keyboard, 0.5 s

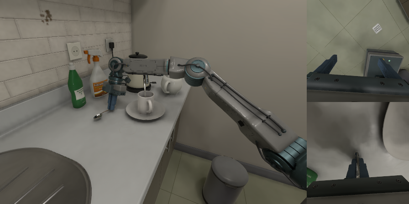R -192 381 631, -16 94 -30, 88 0 -48, 7. L 344 477 -382, 0 100 0, -39 0 92, 110. Camera 1274, 2 48 88, 100 -5 0

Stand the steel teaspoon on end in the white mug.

R> d60 r103 w29 i24 q12 l4 x7
